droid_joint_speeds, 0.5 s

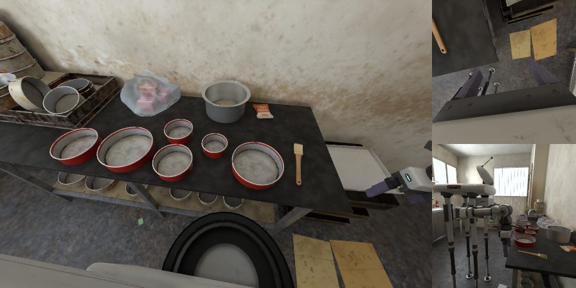R joints 115 98 -81 100 100 -92 -12, 479 -459 905, 9 -1 -100, -3 -100 1, 99. Torso joints 539. Base. Head 8 50. Camera 246 11 1327, 64 9 -77, 14 -99 0

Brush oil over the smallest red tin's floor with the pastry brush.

[0.06, -0.37, 0.23, 0.70, -0.32, 0.25, 0.78, 0.55, 0.000, 0.000, 0.000, 0.000, 0.00, 0.00]
